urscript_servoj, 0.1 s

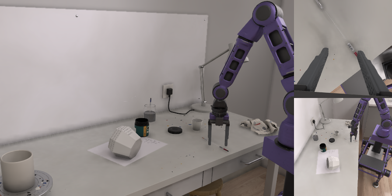R joints 79 27 20 136 -33 23 -91, 169 -294 779, -5 -1 -100, -87 49 4, 60. Torso joints 53. Camera 881 803 1312, -31 -92 -25, -95 31 2
servoj([1.3771, 0.4709, 0.3463, 2.3726, -0.5723, 0.3942, -1.5908])
rq_move(63)
set_torso([0.053])

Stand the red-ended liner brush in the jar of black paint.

servoj([1.2605, 0.4497, 0.2259, 2.3900, -0.6101, 0.3780, -1.4029])
